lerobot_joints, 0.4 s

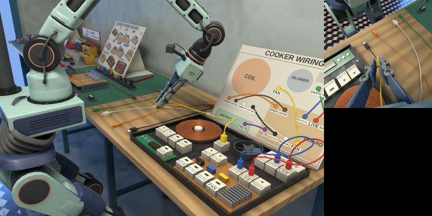R joints 26 37 -12 98 13 82 -21, 345 -178 904, -38 43 -82, 44 86 25, 11. Torso joints 303. Base. Camera -195 -942 1257, 53 76 -38, 82 -58 0
{"j1.pos": 26.1, "j2.pos": 36.5, "j3.pos": -12.3, "j4.pos": 97.5, "j5.pos": 13.2, "j6.pos": 82.0, "j7.pos": -21.2, "grip.pos": 8, "t1.pos": 303.3, "forward.pos": 0.0, "left.pos": 0.0, "turn_left.pos": 0.0}

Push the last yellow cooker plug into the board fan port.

{"j1.pos": 23.2, "j2.pos": 26.5, "j3.pos": -17.9, "j4.pos": 104.6, "j5.pos": 10.0, "j6.pos": 73.8, "j7.pos": -10.2, "grip.pos": 0, "t1.pos": 303.2, "forward.pos": -0.1, "left.pos": 0.2, "turn_left.pos": 0.0}
